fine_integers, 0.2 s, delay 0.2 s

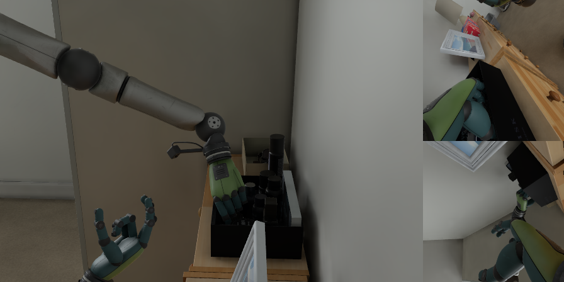R 358 -146 172, 3 17 99, 98 17 -5, 81, tips 15 -1 124, 24 95 126, 6 95 125, -10 40 66, -22 39 60. L 630 -50 33, 28 -9 -95, 38 93 3, 41, tips 15 -7 124, 14 -83 125, 6 -44 68, -10 -40 60, -21 -39 54. Camera 179 -963 638, 37 85 -37, 91 -41 0
35826,-14631,17175,-1579,-964,-13909,8058,1470,-92,12426,2413,9466,12569,629,9467,12539,-1007,4039,6630,-2161,3939,5956,62960,-5017,3292,5536,27873,-456,4108,1470,-738,12443,1424,-8307,12525,641,-4385,6848,-975,-3994,5965,-2139,-3906,5406

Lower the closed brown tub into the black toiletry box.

35825,-14632,17175,-1578,-964,-13910,8048,1471,-146,12420,2411,9538,12556,597,9494,12505,-1009,4037,6589,-2141,3949,5960,63001,-4920,4706,5533,27873,-452,3861,1470,-1038,12443,1496,-8290,12526,641,-4386,7348,-998,-4002,6343,-2139,-3915,5757
